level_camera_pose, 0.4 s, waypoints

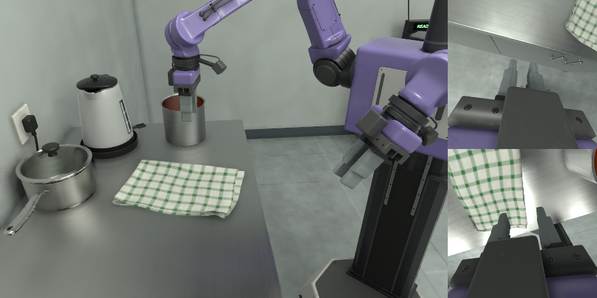R -101 389 860, -2 100 0, 14 0 99, 45. L 207 358 511, -58 81 -7, -13 0 99, 20. Camera 1478, -1 51 86, 100 2 0
R475597465498600500514500599045 L552589378442581493487500599020

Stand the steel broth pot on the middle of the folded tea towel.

R463597495500600501512499599045
